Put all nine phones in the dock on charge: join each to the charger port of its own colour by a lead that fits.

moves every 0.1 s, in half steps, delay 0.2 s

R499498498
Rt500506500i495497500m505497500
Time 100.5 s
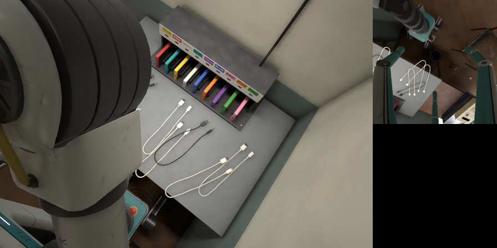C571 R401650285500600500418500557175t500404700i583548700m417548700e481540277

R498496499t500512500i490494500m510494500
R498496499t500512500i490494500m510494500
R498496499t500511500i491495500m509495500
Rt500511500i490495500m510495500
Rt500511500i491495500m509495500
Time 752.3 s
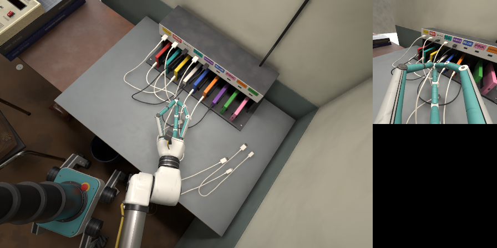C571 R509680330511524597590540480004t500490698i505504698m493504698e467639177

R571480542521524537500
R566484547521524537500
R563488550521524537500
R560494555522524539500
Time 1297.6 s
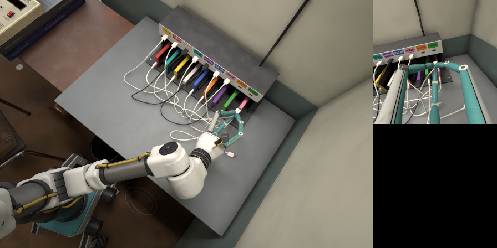C571 R554674319557534575545563437000t500493698i506503698m495503698e423673261

R496500549516482506500
R499500546509484503500
R504500543505488503500
R507502538502490501500
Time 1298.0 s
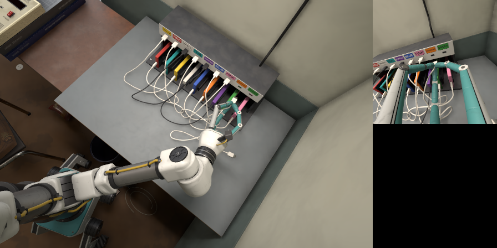C571 R552674329545526585549573452000t500493698i506503698m495503698e429673259

R505502526
R502500514
hold
hold
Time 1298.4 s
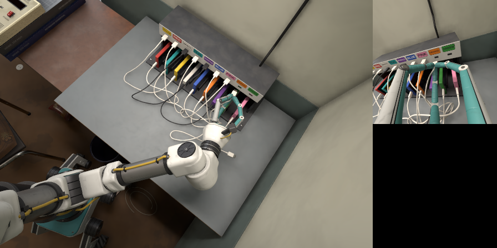C571 R553675334541526587550574454000t500493698i506503698m495503698e433673260

hold
R496498501510506497500
R494500502519512494500
R495502504524518491500
R495502504526520490500
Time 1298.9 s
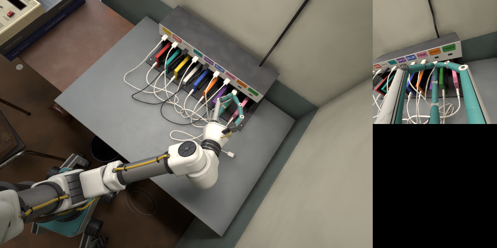C571 R553675335543524587550574456000t500493698i506503698m495503698e431673261

R497502505520516490500
R499504504515512494500
R502502506509508495500
R502500506
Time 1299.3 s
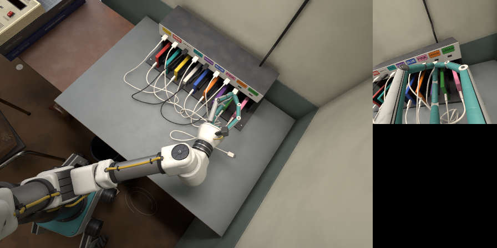C571 R554675335551511585550577460000t500493698i506503698m495503698e425672262

hold
R501496502
hold
hold
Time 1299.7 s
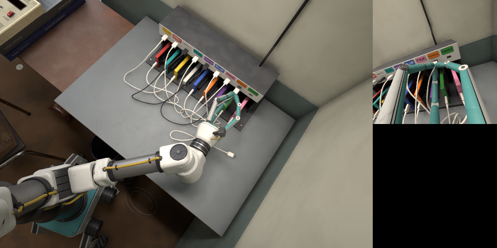C571 R555675336554507584550577461000t500493698i506503698m495503698e423672264

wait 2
R500498500
hold
R501498502
hold
R501496502
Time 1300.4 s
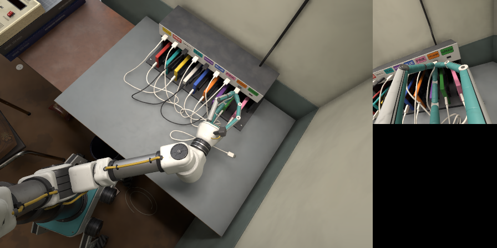C571 R555675336554507584550577461000t500493698i506503698m495503698e424672264

R501496504
hold
R501496504
hold
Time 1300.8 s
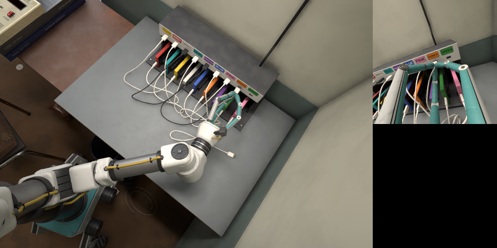C571 R555675337554507584550577461000t500493698i506503698m495503698e424672264

R499496504
hold
hold
hold
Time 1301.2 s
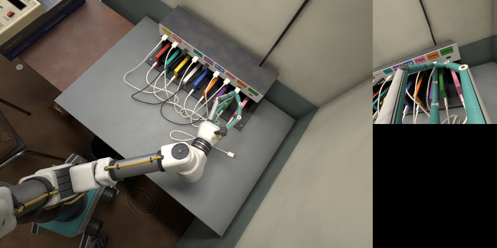C571 R555675337554507584550577461000t500493698i506503698m495503698e424672264

hold
R499496502
R498496501
R498496499
hold
R497496497
R498496499
hold
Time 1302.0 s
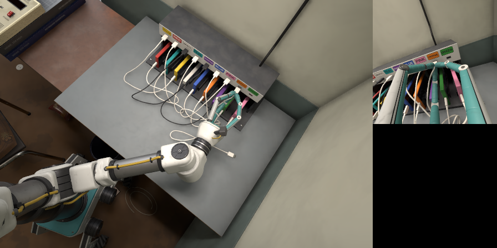C571 R555675337554507584550577461000t500493698i506503698m495503698e424672264

R498496501
R501496502
hold
hold
hold
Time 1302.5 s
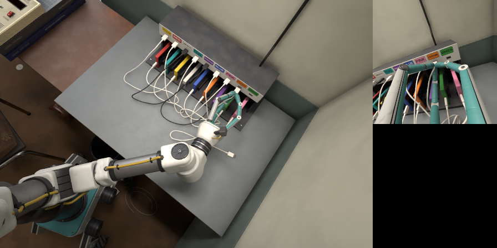C571 R555675336554507584550577461000t500493698i506503698m495503698e424672264

R499496504
hold
hold
R501498504
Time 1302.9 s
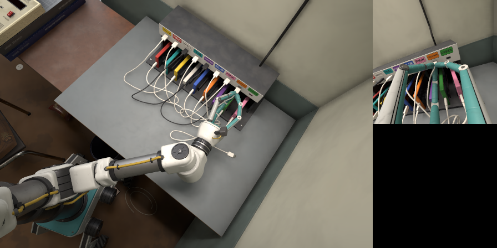C571 R556675337554507584550577461000t500493698i506503698m495503698e424672264

hold
hold
hold
R499498504
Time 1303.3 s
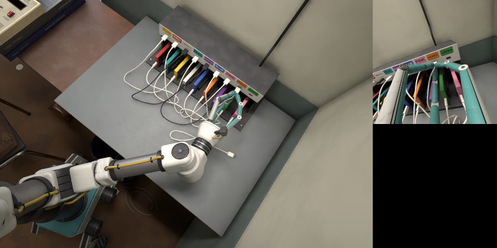C571 R556675337554507584550577461000t500493698i506503698m495503698e425672264

R498498507
hold
hold
R499498504
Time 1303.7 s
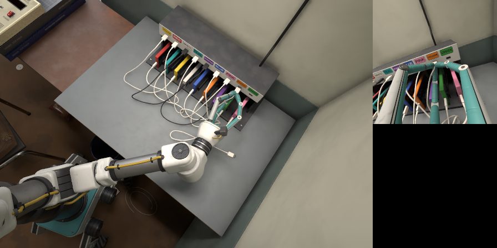C571 R556675337554507584550577461000t500493698i506503698m495503698e425672264

hold
hold
R499498504
hold
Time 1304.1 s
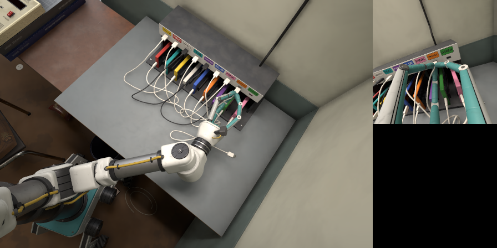C571 R556675337554507584550577461000t500493698i506503698m495503698e424672264

R499498504
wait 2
R499498504
R497498505
hold
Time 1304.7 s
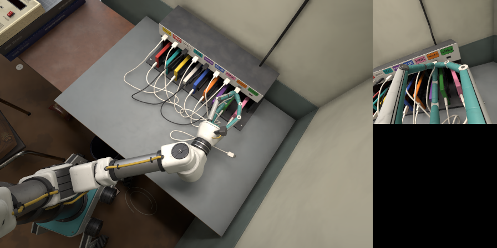C571 R556675337554507584550577461000t500493698i506503698m495503698e424672264

hold
hold
hold
R499496504504498505500
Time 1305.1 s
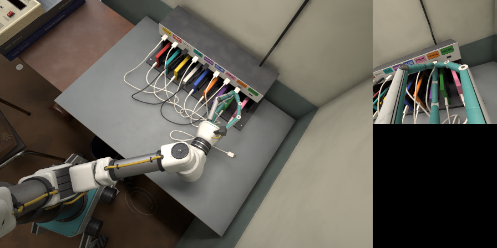C571 R555676337554507584550577461000t500493698i506503698m495503698e424672264

R499496504509498510500
R501496504509500510500
R501498504506500507500
hold
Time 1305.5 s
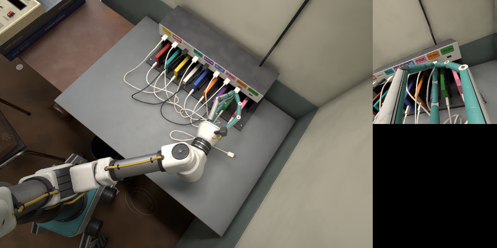C571 R555675337553506584548580464000t500493698i506503698m495503698e425672264

hold
R499496504
hold
hold
R499496504490500488500
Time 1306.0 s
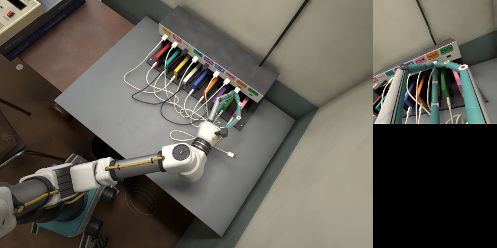C571 R555676337553506584546581465000t500493698i506503698m495503698e425672264

R501496504483500478500
R501496504483500478500
hold
hold
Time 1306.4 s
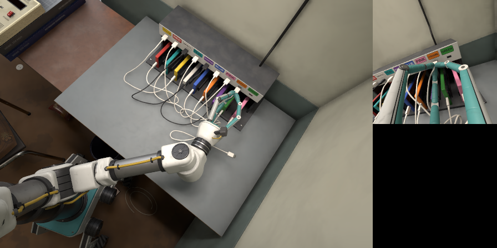C571 R555675337554507584551576461000t500493698i506503698m495503698e424672263

hold
hold
R499496504504500505500
R499494504507500510500
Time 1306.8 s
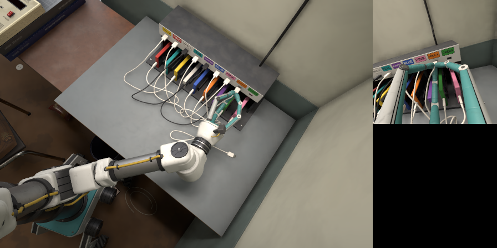C571 R555675337554507584554573458000t500493698i506503698m495503698e425672263

R499494504507500510500
R499496504506500507500
hold
hold
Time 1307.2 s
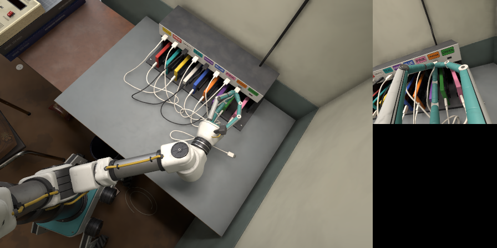C571 R555675337554507584551576461000t500493698i506503698m495503698e424672264

hold
R501498504501500502500t500513495i483491493m516491493
R501498504503500503500t500514494i481490492m518490492
Rt500515494
hold
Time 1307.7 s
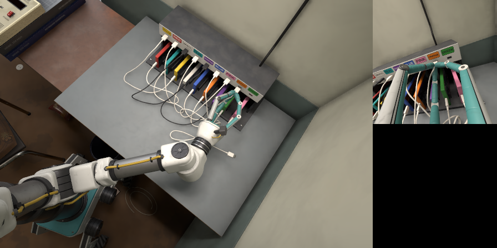C571 R555675337554507584550578462000t500493698i506502698m496503698e425672264

hold
R502496506497500497500
R504496507496500495500
R504496507496500495500
hold
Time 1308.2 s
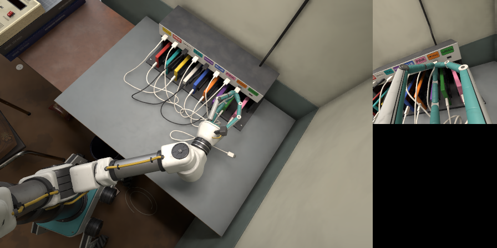C571 R555675337554507584550578462000t500493698i506503698m496503698e425672264

R502498508
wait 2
R502498508502500501500
R505498509504500505500
hold
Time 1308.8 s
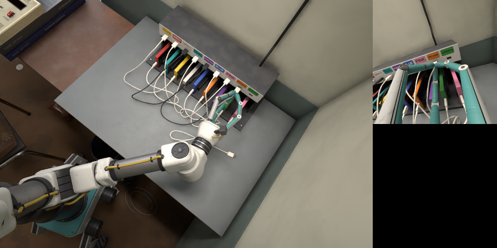C571 R556675337554507584551576461000t500493698i506502698m496503698e425672264

hold
hold
hold
R500498506503500503500
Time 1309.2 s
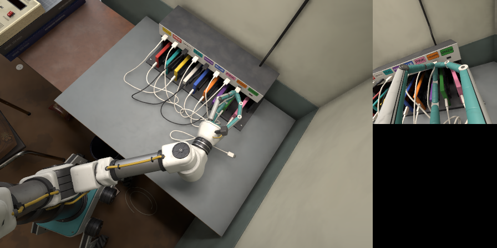C571 R556675337554507584549578462000t500493698i506503698m496503698e425672264

R500498506506500505500
R499498504506500505500
hold
hold
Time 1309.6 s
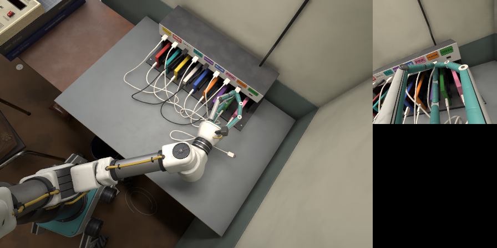C571 R556675337554506584548579463000t500493698i506503698m496503698e425672264

hold
R500496506504498505500e506496513
R500498506507498508500e506496515
R500498506507500508500
hold
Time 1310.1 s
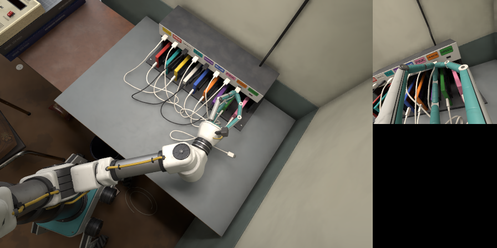C571 R556675337553506584547581465000t500493698i506503698m496503698e425672265

R499498504501500504500
hold
hold
hold
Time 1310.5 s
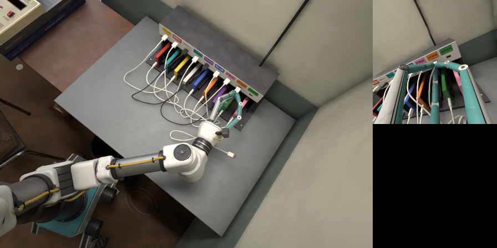C571 R556675337553506584544583467000t500493698i506503698m496503698e425671266

hold
R501498504504500505500
R501498504509500510500
R499498504509500510500
hold
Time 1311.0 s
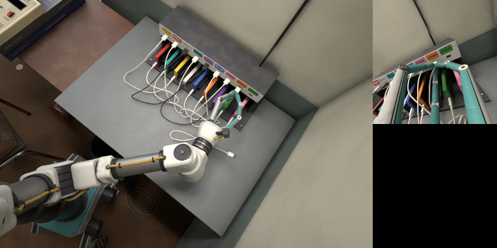C571 R556675337553506585542585468000t500493698i506503698m496503698e425671266

hold
R499496504501500502500
hold
hold
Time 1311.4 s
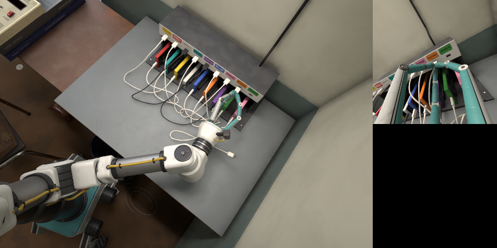C571 R556675337553505585539587470000t500493698i506503698m496503698e425671267

hold
R501496504496500493500
R501496504490500486500
R501496504490500486500
hold
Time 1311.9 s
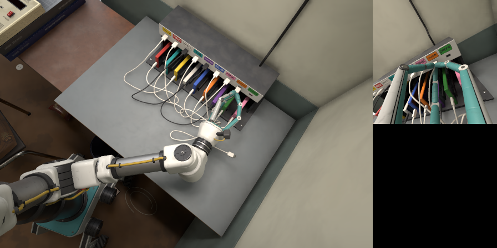C571 R556675337553505585540586469000t500493698i506503698m496503698e425671266

R499498504
hold
R499498504499500498500
hold
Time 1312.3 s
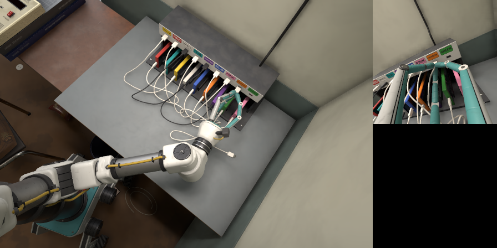C571 R556675337553506584544583466000t500493698i506503698m496503698e425671266

hold
hold
R501498504493500492500
R501498504490500486500
R501498504490500486500
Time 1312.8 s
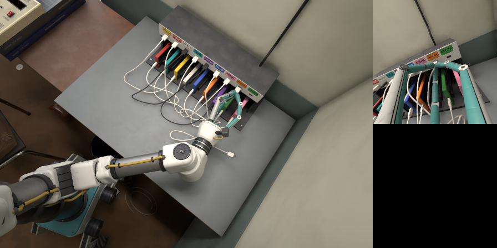C571 R556675337553506584546582465000t500493698i506503698m496503698e425671266

hold
hold
hold
hold
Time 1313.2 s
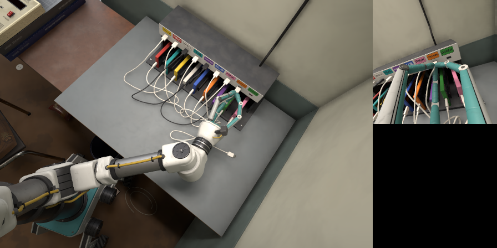C571 R556675337554507584550578462000t500493698i506503698m496503698e425672265

R499496504493500492500
R500496506489500484500
R500496506489500484500
hold
hold
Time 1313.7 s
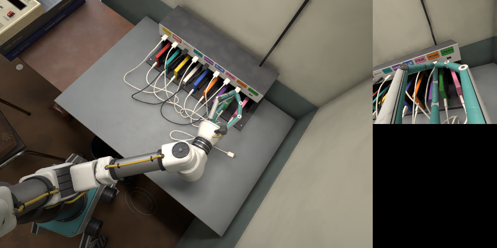C571 R556675337554507584553574459000t500493698i506503698m496503698e425672264

hold
hold
R499496504493500492500
R499496504489500484500
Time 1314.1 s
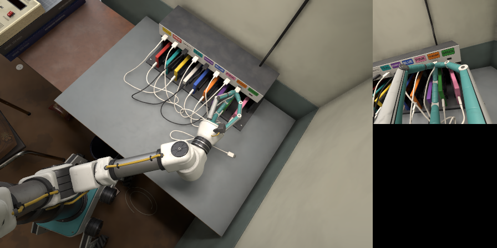C571 R556675337554508584555572457000t500493698i506503698m496503698e425672264

hold
hold
R499496504496498495500
hold
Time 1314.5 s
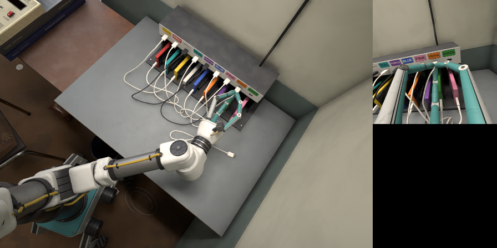C571 R556675337555508583560566454000t500493698i506503698m496503698e424672263

hold
R501498504500500500500
hold
hold
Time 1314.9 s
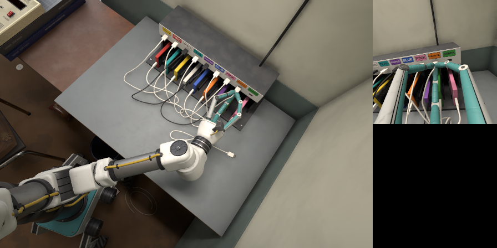C571 R556675337554508583561565454000t500493698i506503698m496503698e425672262

R501498504507500508500
R501498504513500517500
R502498506517500522500
R500498506517500522500
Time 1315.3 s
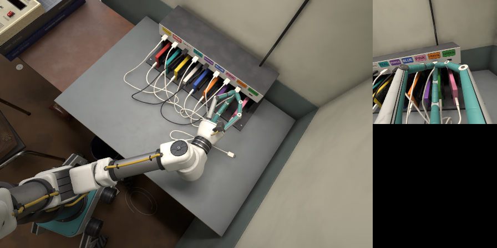C571 R556675337554508584558568456000t500493698i506503698m496503698e425672263

hold
R500498506507500508500
hold
hold
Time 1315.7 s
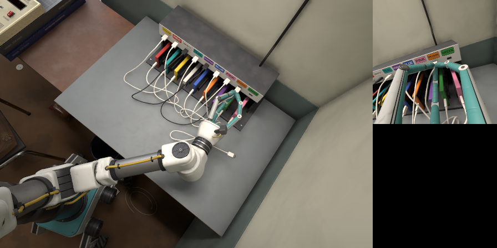C571 R556675337554507584551576461000t500493698i506503698m496503698e425672264

hold
R502498506t500517493i479489490m519488490
R502496508i478488490m520487490
hold
hold
